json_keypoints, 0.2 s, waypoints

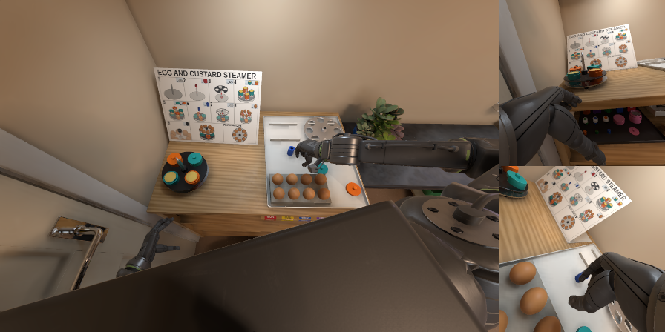R 381 -285 112, 1 0 -100, 98 17 1, 17, tips 13 19 105, 12 60 106, 5 36 62, -8 34 55, -18 33 50. L 265 216 9, 27 -57 -78, -96 -9 -27, 81, tips 13 10 103, 18 -89 104, 3 -90 105, -11 -90 102, -24 -88 86. Base. Head -15 60. Camera 115 -18 631, 48 -13 -87, -26 -97 0
{"right": {"points": [379.9, -284.5, 232.3, 362.9, -287.9, 112.2, 399.0, -281.6, 112.4], "thumb": [12.6, 18.9, 104.7], "index": [12.5, 60.1, 105.7], "middle": [5.4, 36.1, 62.1], "ring": [-8.4, 34.1, 55.4], "little": [-17.6, 32.6, 49.7]}, "left": {"points": [232.4, 284.8, 101.7, 216.4, 211.7, -4.7, 312.9, 220.8, 22.1], "thumb": [12.6, 10.4, 103.3], "index": [17.7, -89.0, 104.3], "middle": [3.3, -89.5, 105.2], "ring": [-10.5, -90.1, 102.1], "little": [-23.7, -87.9, 85.7]}, "base": [0.0, 0.0, 0.000], "head": [-0.260, 1.047]}

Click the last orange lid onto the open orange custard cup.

{"right": {"points": [351.0, -344.6, 224.8, 333.6, -347.6, 104.8, 369.7, -344.1, 104.9], "thumb": [12.9, 19.4, 104.7], "index": [12.4, 60.1, 105.6], "middle": [5.3, 36.2, 62.2], "ring": [-8.5, 34.1, 55.5], "little": [-17.4, 32.6, 49.7]}, "left": {"points": [232.5, 285.0, 101.6, 216.4, 211.9, -4.8, 313.0, 220.9, 21.9]}, "base": [-0.2, 0.1, 0.000]}
